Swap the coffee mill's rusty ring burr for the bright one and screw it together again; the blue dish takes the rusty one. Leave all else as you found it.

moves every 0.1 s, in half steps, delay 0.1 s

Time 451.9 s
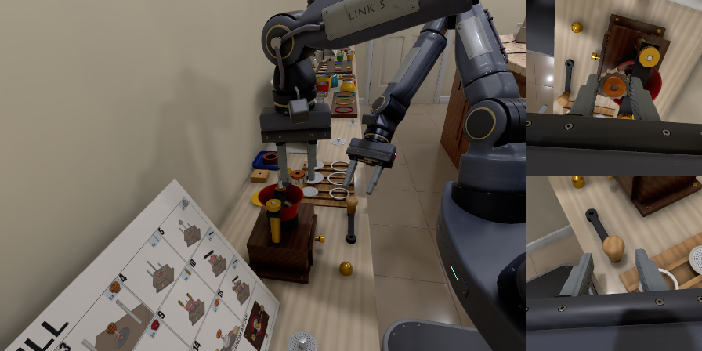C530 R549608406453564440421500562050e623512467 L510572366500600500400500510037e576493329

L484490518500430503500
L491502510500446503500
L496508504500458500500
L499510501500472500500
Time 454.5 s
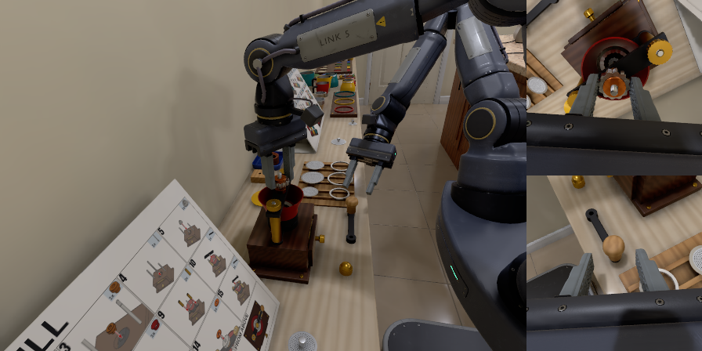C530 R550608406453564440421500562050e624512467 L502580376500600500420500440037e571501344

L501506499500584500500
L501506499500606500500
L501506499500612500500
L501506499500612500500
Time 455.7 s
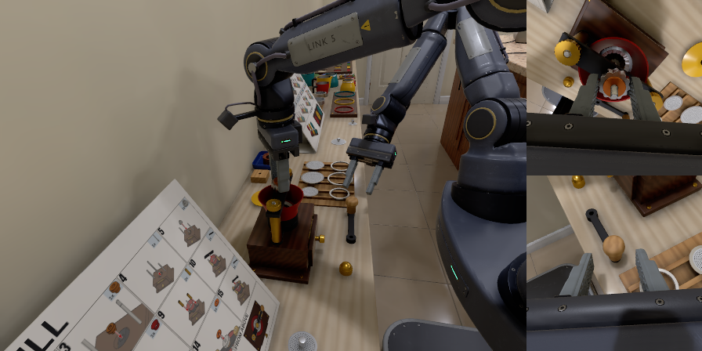C530 R550608406453564440421500562050e623512467 L502581376500600500484500599037e561500329

L503506497500612500500
L503506497499612499500
L503506497499612499500
L503506497500612500500
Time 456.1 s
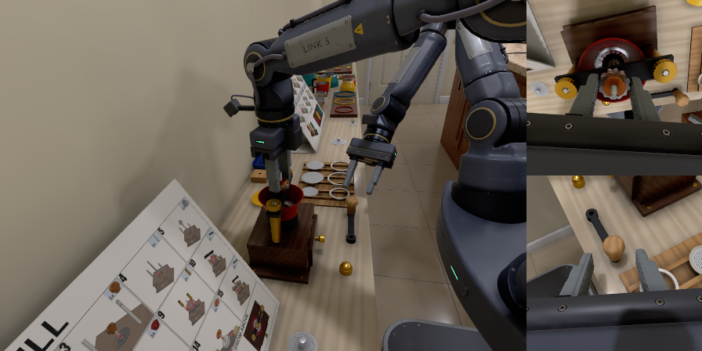C530 R550608406453564440421500562050e623512467 L502581376500600500558500581037e557501324

L501506496500612500500
L501506496500612500500
L500506497500608500500
L500506497499610501500
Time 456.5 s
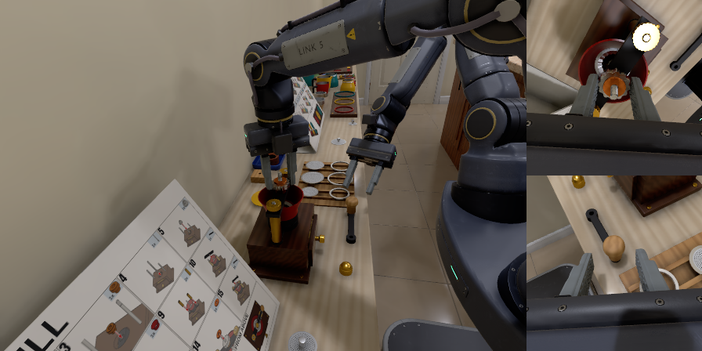C530 R550608406453564440421500562050e623512467 L502581376500600500599500515037e554503320

L500506497499612501500
L500506497500612500500
L500506497500612500500
L500506497501612501500
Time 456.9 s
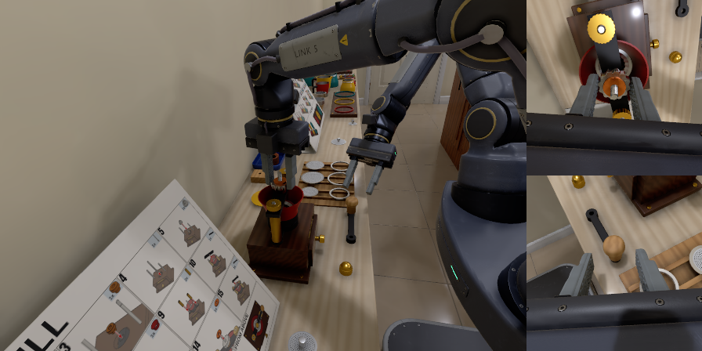C530 R550608406453564440421500562050e623512467 L502581376500600500586500450037e550505317

L500506497501610501500
L500506497500610500500
L500506497500604500500
L501502499501568501500
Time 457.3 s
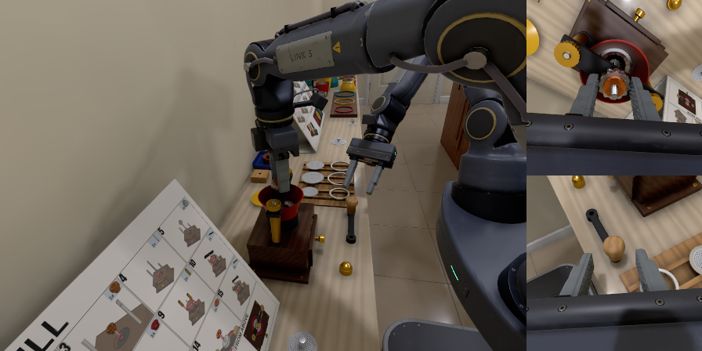C530 R550608406453564440421500562050e623512467 L502581376500600500515500401037e547507313

L501500499501528501510
L501500499500506500508
hold
hold
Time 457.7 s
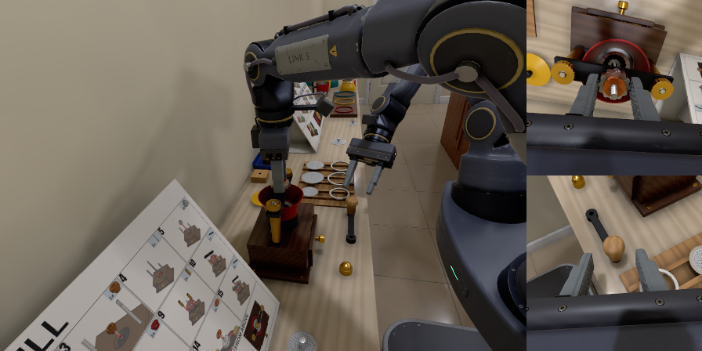C530 R550608406453564440421500562050e624512467 L502581376500600500486500401039e546508312

L501498499501492501500
L501496499501454501500
L503498497500410500500
L503498497500390500500
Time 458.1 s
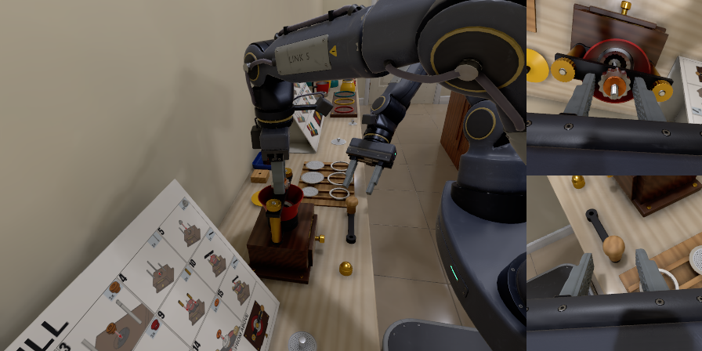C530 R550608406453564440421500562050e624512467 L502581376500600500498500400045e546508312

L500498497500386500500
L501498499500382500500
L501498499500382500500
L503498497499384501500
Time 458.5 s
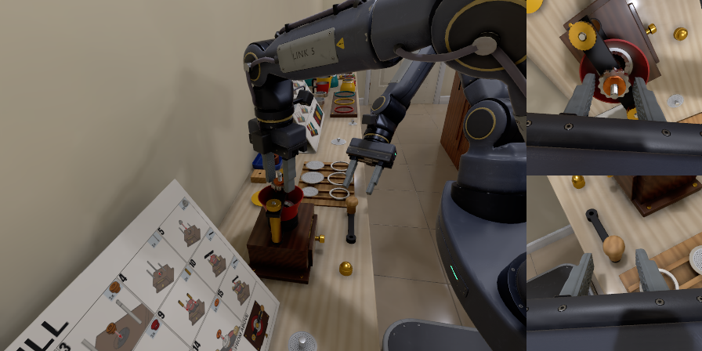C530 R550608406453564440421500562050e624512467 L502581376500600500572500430045e550505316

L503500497500382500500
L501500499500382500500
L501500499500384500500
L501498499500384500500
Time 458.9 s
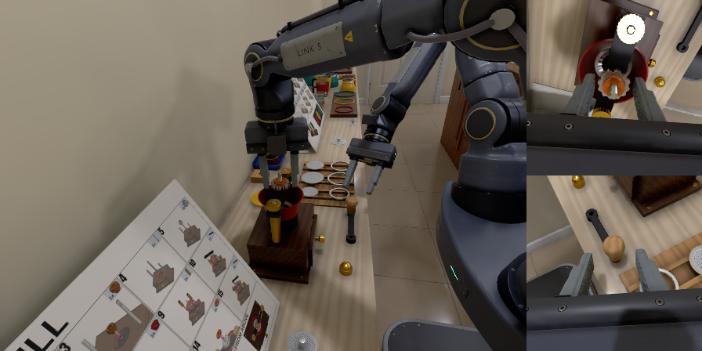C530 R550608406453564440421500562050e624512467 L502581376500600500600500506045e553503319

L501498499500386500500e520492526
L501498499500384500500
L501500499500384500500
L501500499500384500500
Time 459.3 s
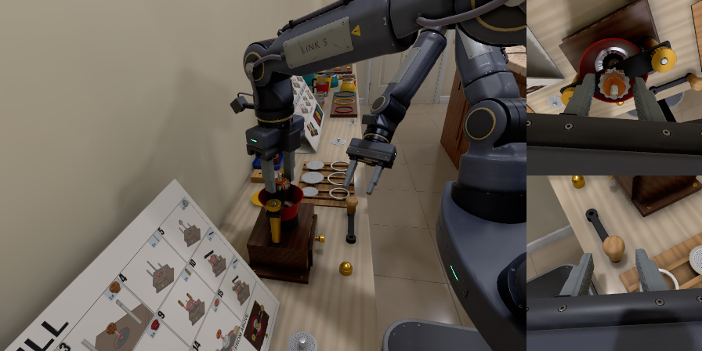C530 R550608406453564440421500562050e624512467 L502581376500600500562500578045e557501325

L501498499500382500500
L503498497500384500500
L503498497501386501500
L501498499501384501500
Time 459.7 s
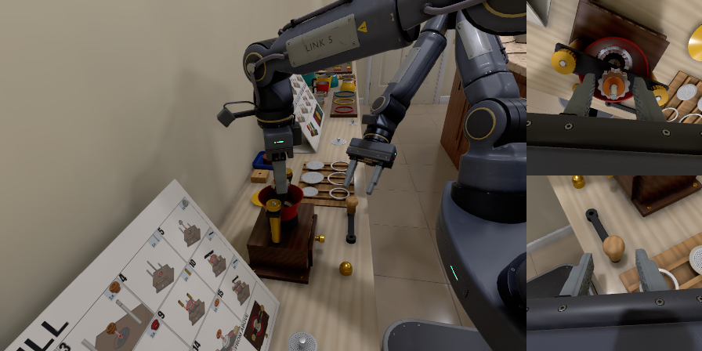C530 R550608406453564440421500562050e624512467 L502581376501600500494500600045e561500329

L501498499500384500500
L501500499500384500500
L503500497500384500500
L503498497500386500500
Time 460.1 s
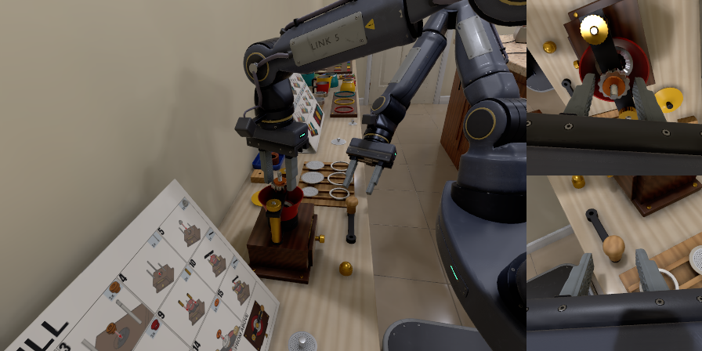C530 R550608406453564440421500562050e624512467 L502581376500600500421500562045e565500334

L501498499500390500500
L501500499500428500500
hold
hold
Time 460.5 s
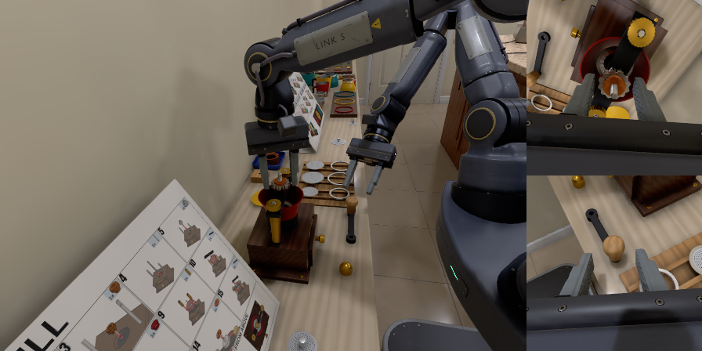C530 R550608406453564440421500562050e624512467 L502581376500600500401500485045e568500339

L500498497500500500482
hold
hold
hold
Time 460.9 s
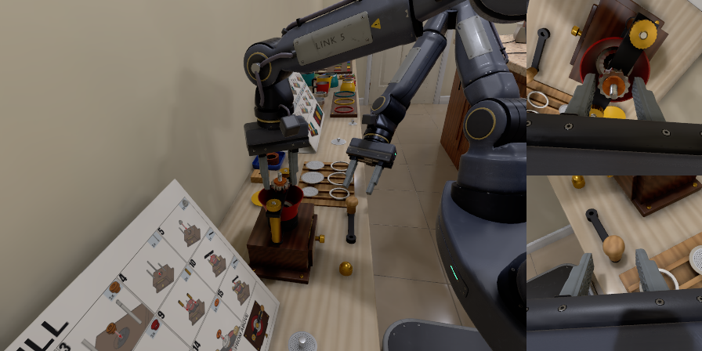C530 R550608406453564440421500562050e624512467 L502581376500600500401500483037e568500340

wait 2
L503504497
L503506497500508500500
L503508497500548500500
L503508497500590500500
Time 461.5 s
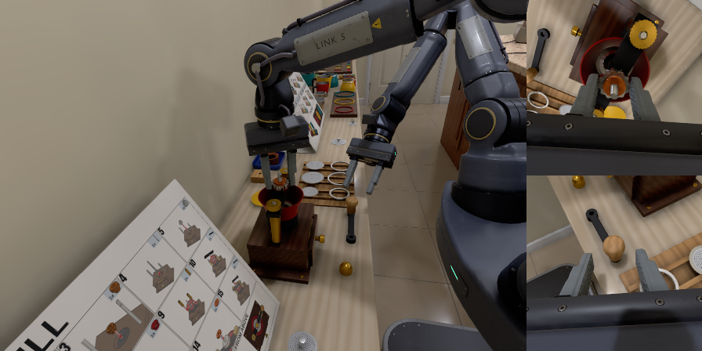C530 R550608406453564440421500562050e624512467 L502581376500600500401500485036e568500339

L503508497500612500500
L503508497501618499500
L503508497501618499500
L503508497500616500500
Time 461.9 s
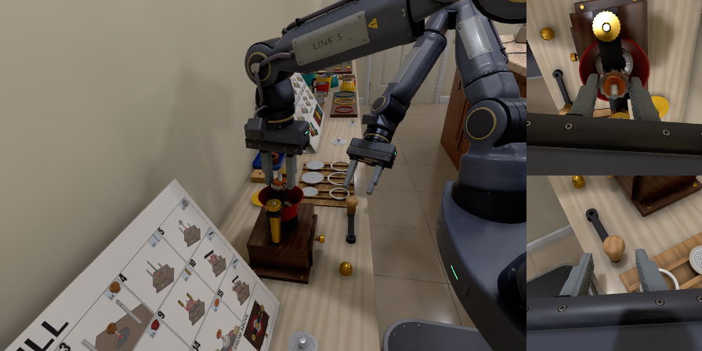C530 R550608406453564440421500562050e623513467 L502581376500600500416500554036e565500334

L503508497500620500500
L501508499499618499500
L501508499499618499500
L503508497500616500500
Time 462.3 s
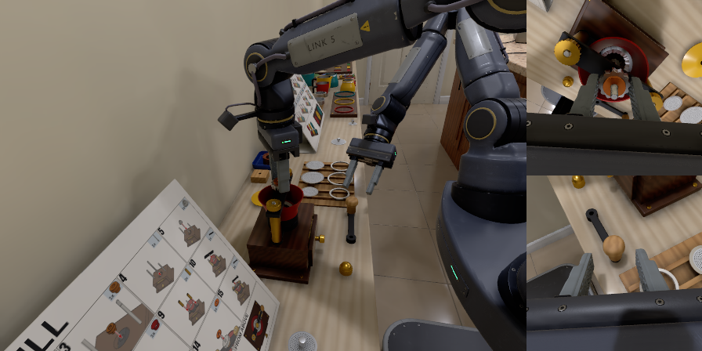C530 R550608406453564440421500562050e623513467 L502581376500600500484500599036e560500329

L503508497500620500500
L501508496500618500500
L501508496500618500500
L503508497500620500500
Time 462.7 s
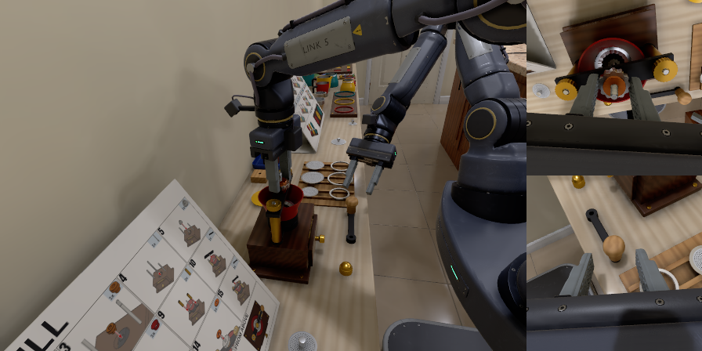C530 R550608406453564440421500562050e623512467 L502581376500600500561500579036e557501324

L501508499500618500500
L501508499499618499500
L503508497500618500500
L503508497500616500500
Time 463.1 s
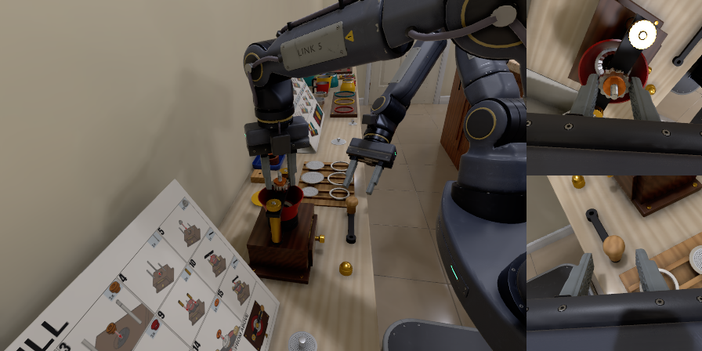C530 R550608406453564440421500562050e623512467 L502581376500600500599500516036e553503320

L501508499500618500500
L501508499500618500500e484510488
L501508499500618500500
L503508497500618500500
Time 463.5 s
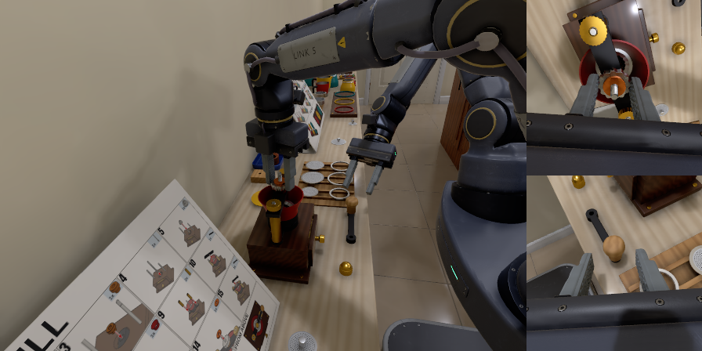C530 R550608406453564440421500562050e623512467 L502581376500600500572500430036e550505316

L503508497500618500500
L501506499500608500500
L501504499500570500500
L501500499500530500510
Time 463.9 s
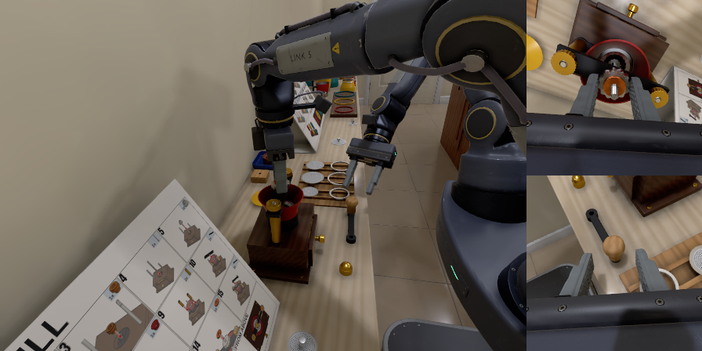C530 R550608406453564440421500562050e623512467 L502581376500600500499500400036e546508313

L503500497500508500509
hold
hold
L501498499501492501500
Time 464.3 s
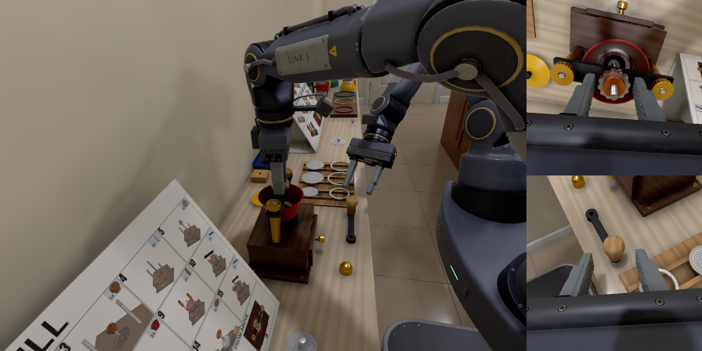C530 R549608406453564440421500562050e623512467 L502581376500600499485500401045e546508312

L501498499501452501500
L501498499500410500500
L501498499500390500500
L501498499500384500500
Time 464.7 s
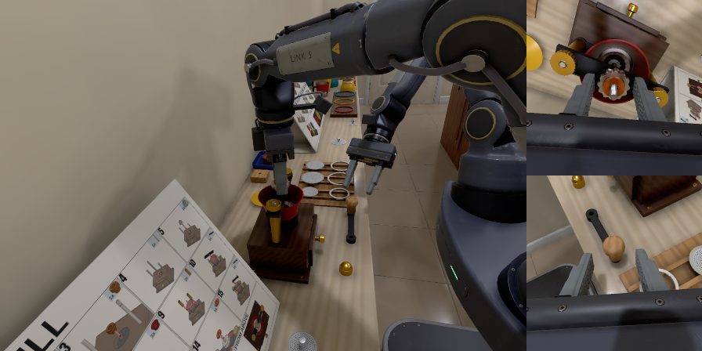C530 R550608406453564440421500562050e624512467 L502581376500600500517500401045e547507313

L501498499500382500500
L501498499500384500500
L501498499500384500500
L503498497500386500500
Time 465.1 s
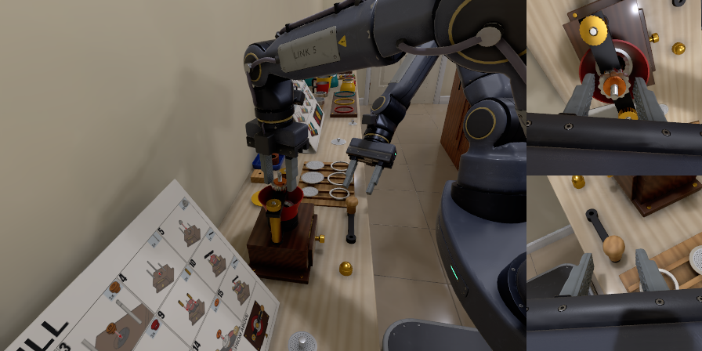C530 R550608406453564440421500562050e623512467 L502581376500600500585500447045e551504317

L501498499500384500500
L501500499500384500500
L501500499500382500500
L503500497500384500500
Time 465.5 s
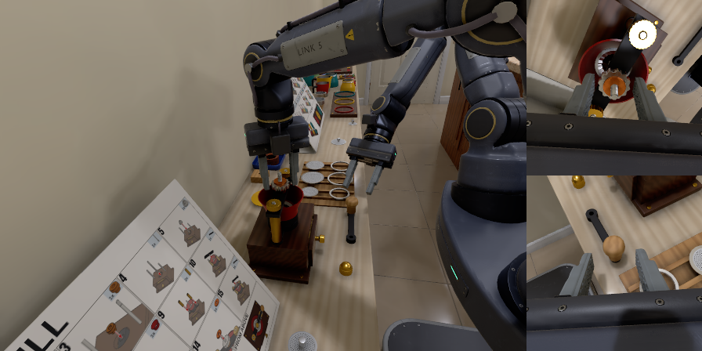C530 R550608406453564440421500562050e623512467 L502581376500600500596500527045e554502321

L503498497500386500500
L501498499500382500500
L501498499500384500500
L501500499500384500500
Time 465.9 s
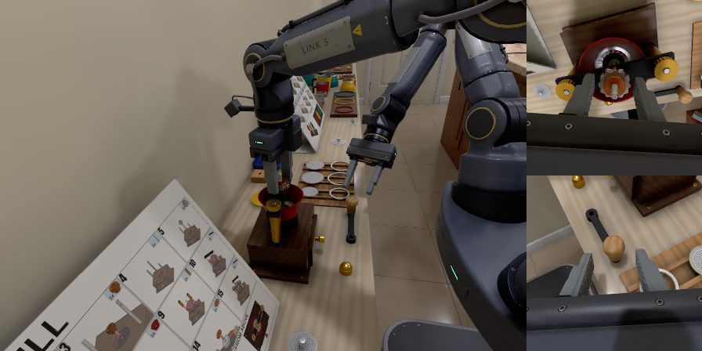C530 R550608406453564440421500562050e623512467 L502581376500600500545500589045e558501325

L503500497500384500500
L501498499500384500500
L501498499500384500500
L501498499500384500500
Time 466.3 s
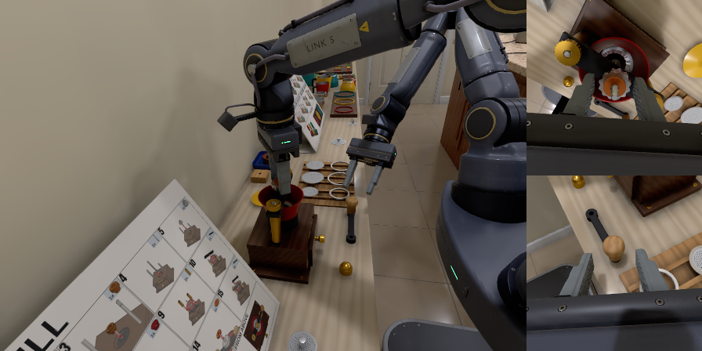C530 R550608406453564440421500562050e623512467 L502581376500600500473500596045e562500330

L503500497500386500500
L503500497500386500500
L501498499500384500500
L501498499500390500500
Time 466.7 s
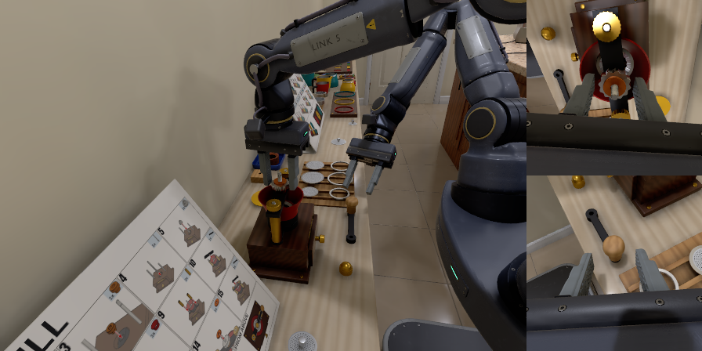C530 R550608406453564440421500562050e623512467 L502581376501600500407500536045e565500335

L501498499499430501500
hold
L501498499500496500500
L501500496500500500482
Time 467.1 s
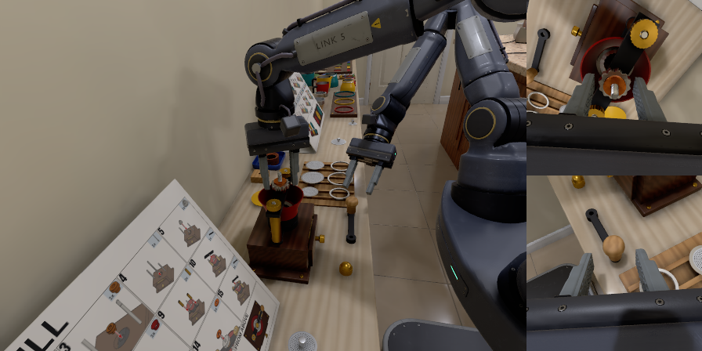C530 R550608406453564440421500562050e623512467 L502581376500600500401500484045e568500339

hold
hold
hold
hold
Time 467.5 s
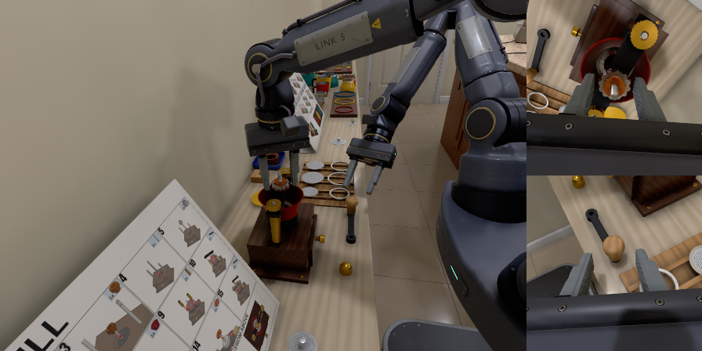C530 R550608406453564440421500562050e623512467 L502581376500600500401500484045e568500339

hold
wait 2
L501502499
L501506499501508501500
L501506499500546500500
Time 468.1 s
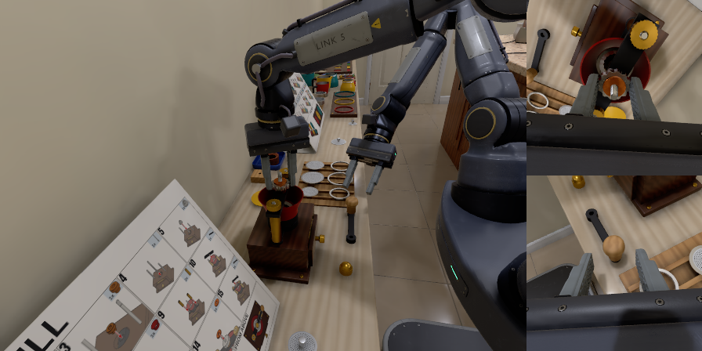C530 R550608406453564440421500562050e623512467 L502581376500600500401500484036e568500339

L501508499500588500500
L501508499501612499500
L503506497501620499500
L503506497500616500500
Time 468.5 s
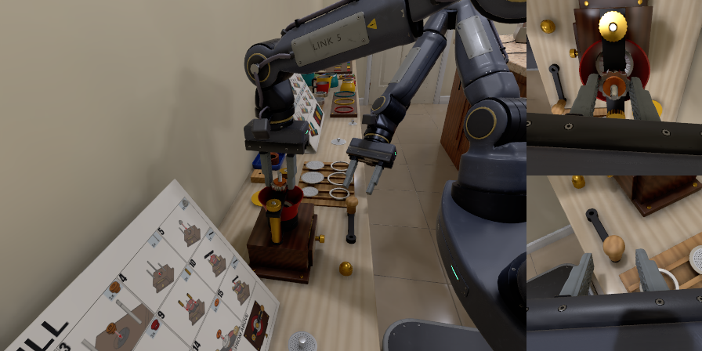C530 R550608406453564440421500562050e623513467 L502581376500600500411500545036e565500335

L503506497500616500500
L501506499500618500500
L501506499501620499500
L503506497500620500500
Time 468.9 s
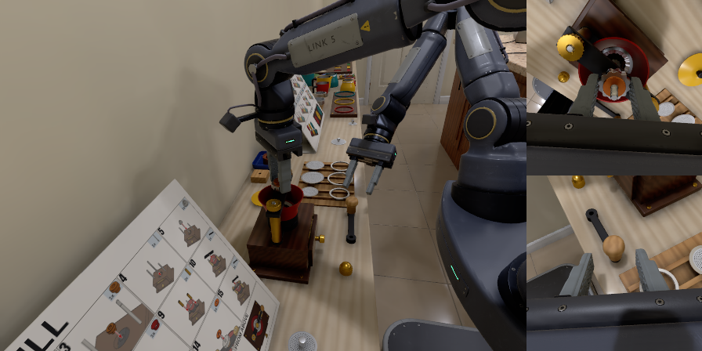C530 R550608406453564440421500562050e623513467 L502581376500600500474500596036e561500330

L503506497500616500500
L503508497500620500500
L501508499499616499500
L503508497499620499500
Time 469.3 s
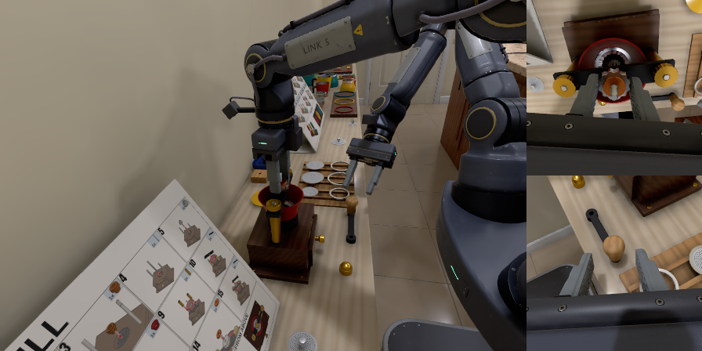C530 R550608406453564440421500562050e623512467 L502581376500600500544500590036e558501325

L503508497499616499500
L503506497500616500500
L503506497500618500500
L501506496500618500500
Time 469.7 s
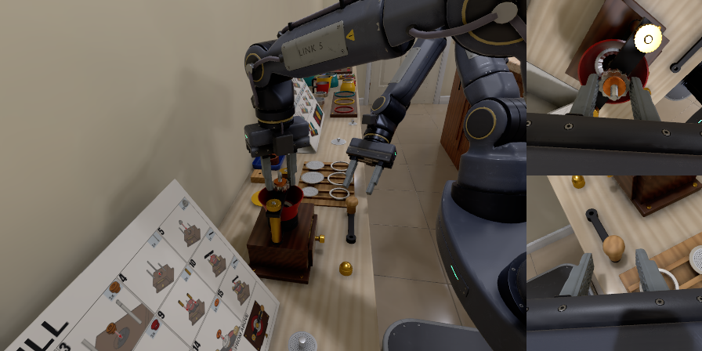C530 R550608406453564440421500562050e623512467 L502581376500600500599500517036e554503320

L501506499499618499500
L501506499499618499500
L503506497500616500500
L503506497500616500500
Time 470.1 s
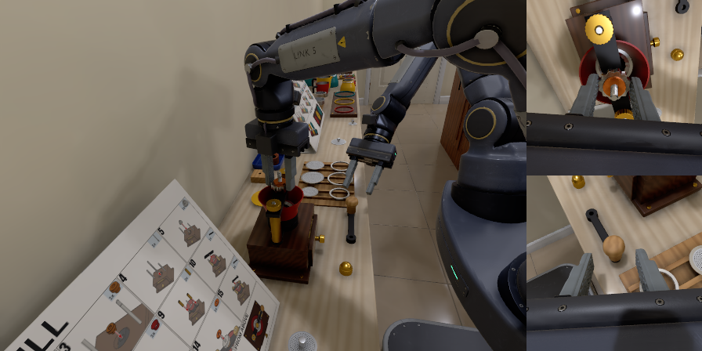C530 R550608406453564440421500562050e623512467 L502581376500600500578500438036e550505317

L503506497500618500500
L500506497500618500500
L500506497500610500500
L501502499500572500500
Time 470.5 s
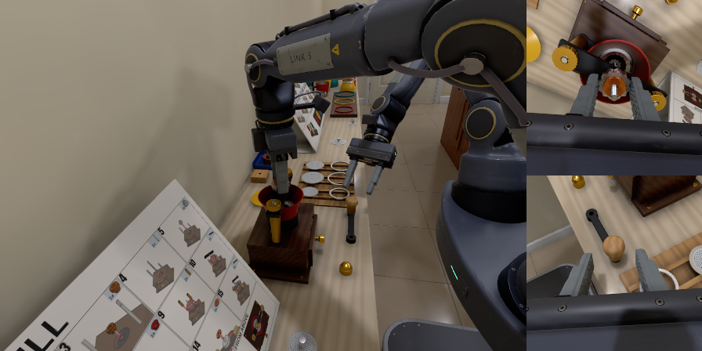C530 R550608406453564440421500562050e623512467 L502581376499600500508500400036e546507313

L503500497500530500510
L503498497500506500509
hold
hold
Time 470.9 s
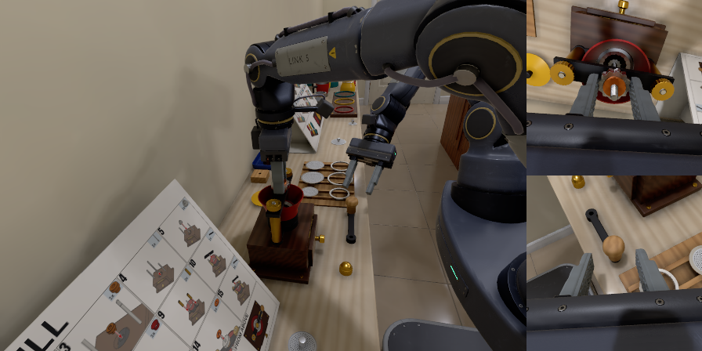C530 R549608406453564440421500562050e623512467 L502581376500600500485500401043e545509311

L501498499500492500500
L501498499500454500500
L501500499500412500500
L501500499500388500500
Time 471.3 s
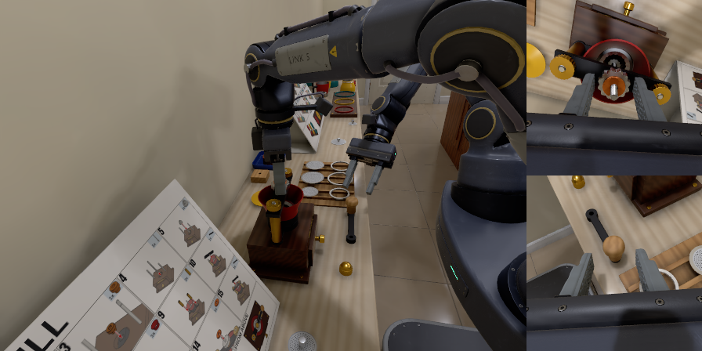C530 R550608406453564440421500562050e623512467 L502581376500600500507500400045e546508312

L501498499500384500500
L501498499500384500500
L501498499500384500500
L503498497500382500500
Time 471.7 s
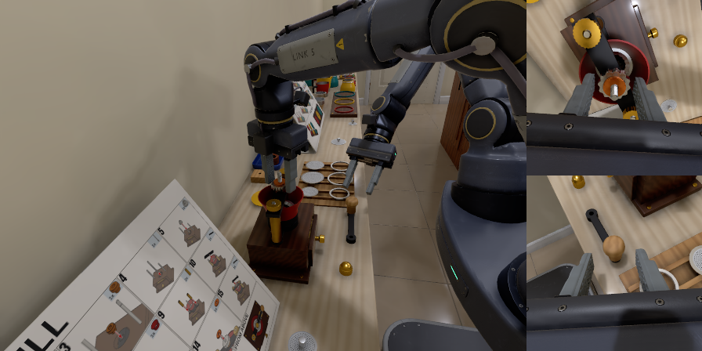C530 R550608406453564440421500562050e623512467 L502581376500600500571500430045e549505315

L503498497500384500500
L501500499500386500500
L501500499500384500500
L501498499500386500500e522490527
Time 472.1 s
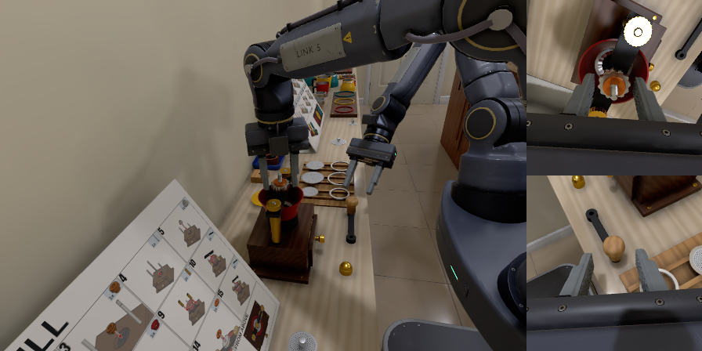C530 R550608406453564440421500562050e623512467 L502581376500600500600500507045e553503319

L503498497500382500500
L501498499500384500500
L501500499500384500500
L501500499500382500500
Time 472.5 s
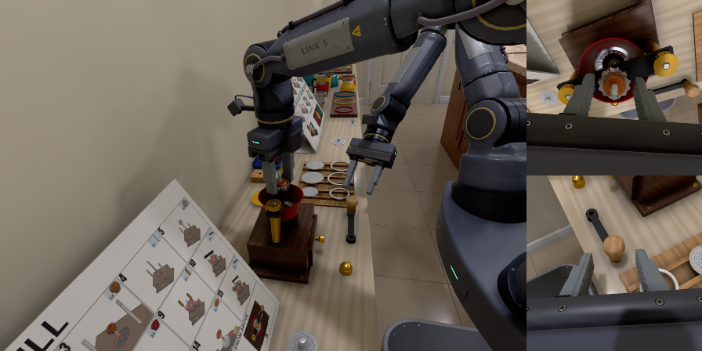C530 R550608406453564440421500562050e623512467 L502581376501600500554500584045e557501324

L501498499500384500500
L503498497500384500500
L501498499500384500500
L501500499500384500500
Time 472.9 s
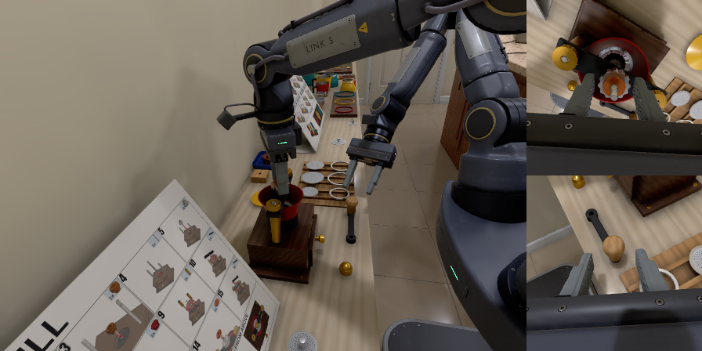C530 R550608406453564440421500562050e623512467 L502581376501600500473500596045e561500329

L501498499500384500500
L503498497500384500500
L503498497500382500500
L501500499500382500500
